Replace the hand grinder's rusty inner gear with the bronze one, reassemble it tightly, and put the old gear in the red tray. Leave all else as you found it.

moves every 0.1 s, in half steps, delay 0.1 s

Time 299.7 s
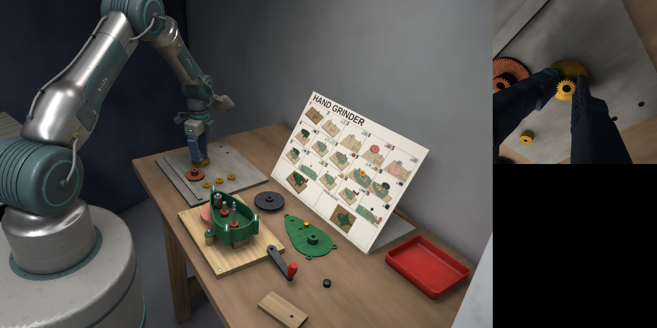C533 R465684546500600500540500591020e439552482

R543446394
R545450391
R544454393497500501500
R544454393
R546454393
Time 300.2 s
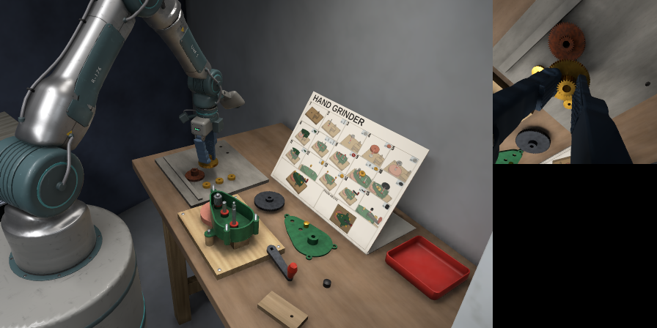C533 R474671522500600501540499591020e443535466

R545454391
R545454391
R545456391
R545464391
R545472389
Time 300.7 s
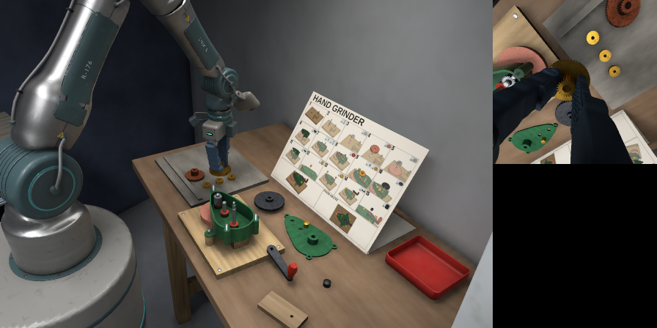C533 R485661496500600501540499591020e446523448

R546478387
R545482389
R537486407
R527488431
R515492465
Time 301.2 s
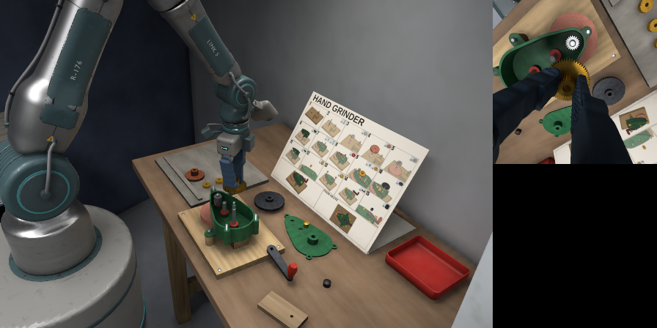C533 R495656469499600501540499591020e448517432

R504494486
hold
hold
hold
hold
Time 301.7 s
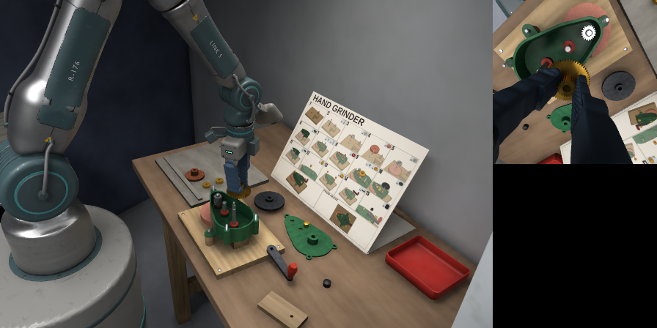C533 R498655465500600500540500591020e449516430

hold
R496496500
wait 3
R480508500
R462518501
R451526503
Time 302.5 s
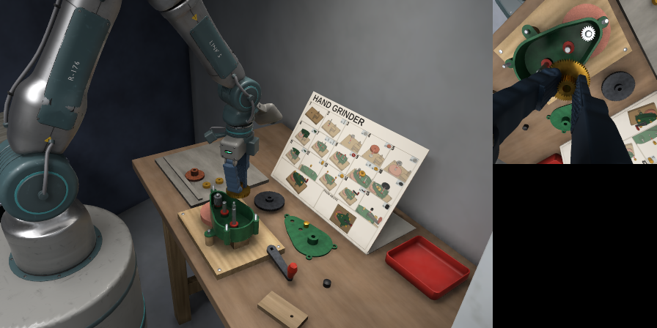C533 R496656465500600500540500591020e448516430

R455524503
R470522500
R487520499
R496514498500500500500
R498510499
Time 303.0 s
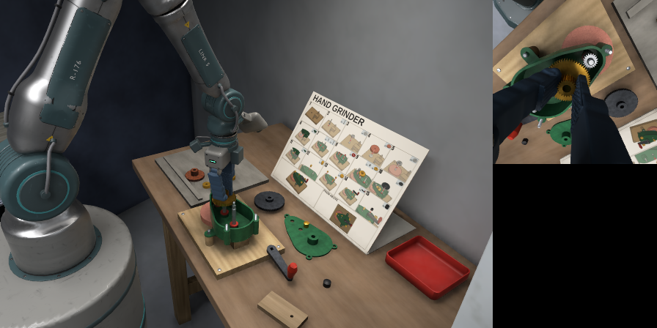C533 R488663465500600500540500592020e448517434

R498506499
R498506499
hold
hold
hold
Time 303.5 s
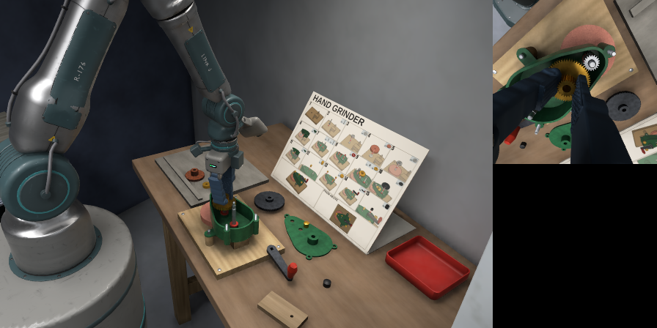C533 R488666465500600500540500592020e450519435

R499498497
R500500496
R500502496
R499504497
R498508499
R498508499
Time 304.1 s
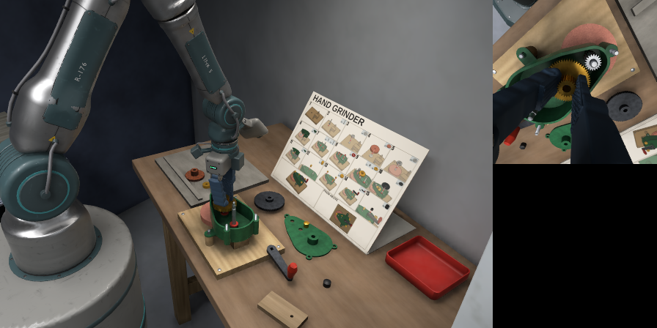C533 R488666465500600500540500592020e451519435

R498504499
hold
hold
R498504499
R497512501
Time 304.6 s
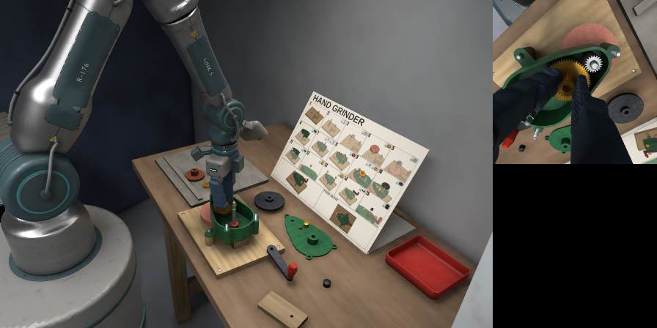C533 R488668465500600500540500591020e452520436

R497516501
R497514501
R496510498
R496506498
R498502499
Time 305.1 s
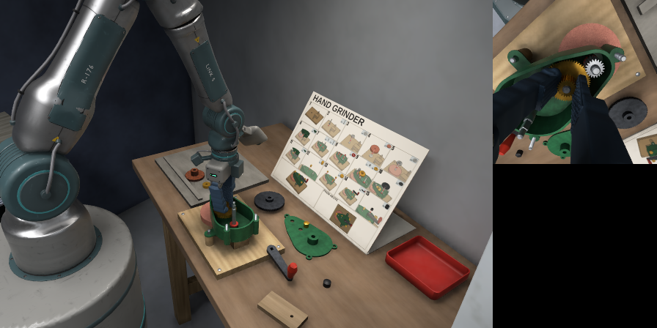C533 R488672465500600500540500592020e454522438

hold
hold
R498500499500500500510
hold
hold
hold
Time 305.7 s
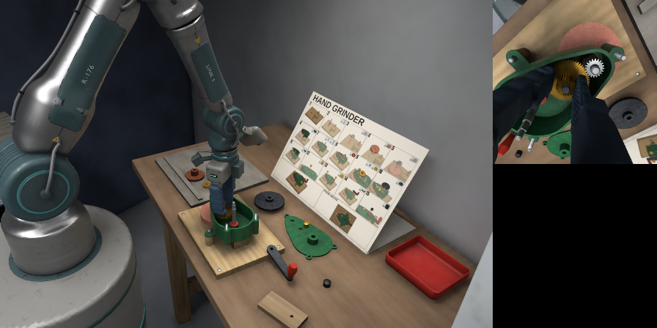C533 R489672466500600500540500592029e454523439

R494482498
R496452498
R503428508503484499500
R517422522505454498500
R539446545509428499500
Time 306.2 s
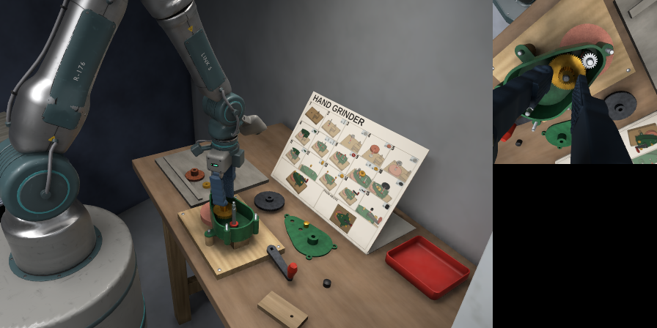C533 R489663467501600501533499594030e450519435

R564478569511414500500
R579510584513408501500
R583528586512404503500
R576536581511406505497
R568544575512408507500
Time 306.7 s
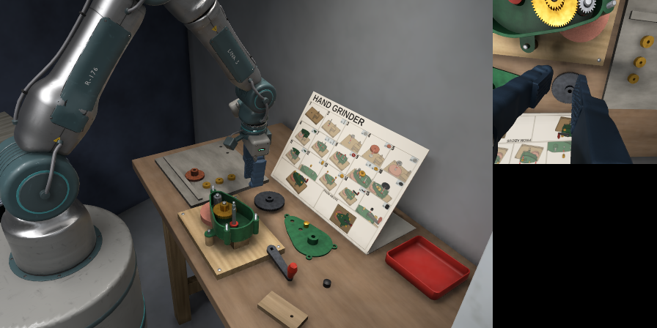C533 R506662485495599509458490590030e457524439

R550552556510426507500
R527556529507454503500
R508544508504480500500
R498522499
hold
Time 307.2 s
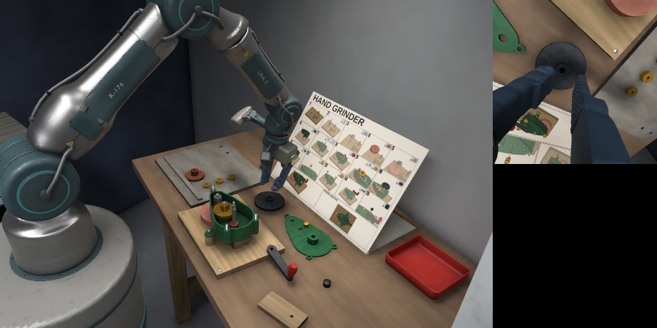C533 R516674494486598511423483562027e471541448

hold
hold
R497526501
R497554501
R497564501
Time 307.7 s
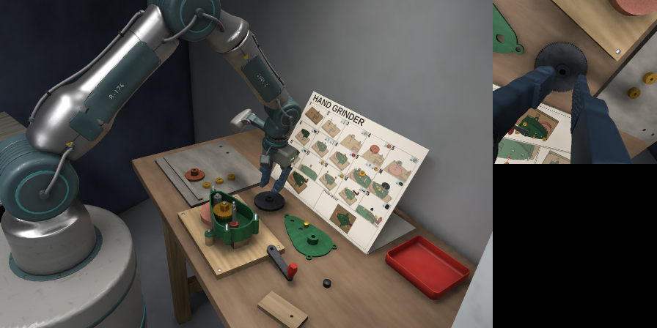C533 R515677494487598511424483562027e472542448

R498548499
R497528497
R500514496
hold
hold
